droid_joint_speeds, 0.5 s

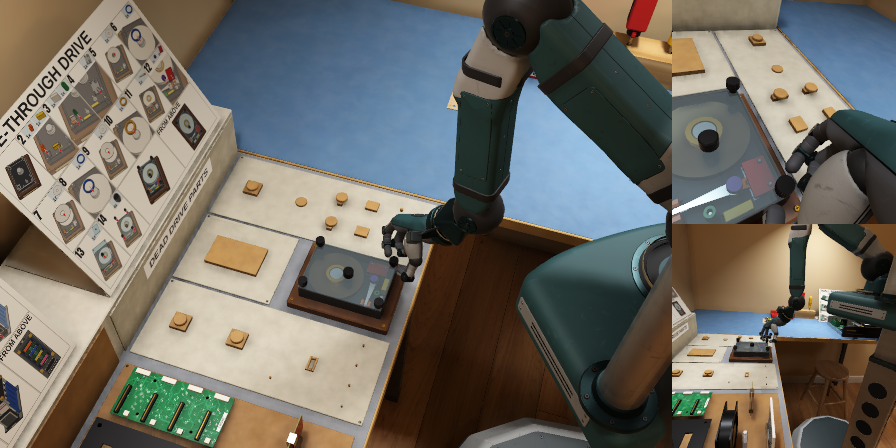R joints -37 51 134 -38 45, 366 273 42, -19 39 -90, 98 3 -19, 22, tips 16 21 106, 17 72 108, 6 44 74. Torso joints 740. Base. Camera -340 606 1145, 59 -19 -79, -31 -95 0

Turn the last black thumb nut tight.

[0.02, -0.28, -0.08, 0.39, -0.29, 0.77, 0.000, 0.000, 0.000, 0.000, 0.000, 0.000, 0.000, 0.000, 0.000, 0.000, 0.000, 0.000, 0.002]
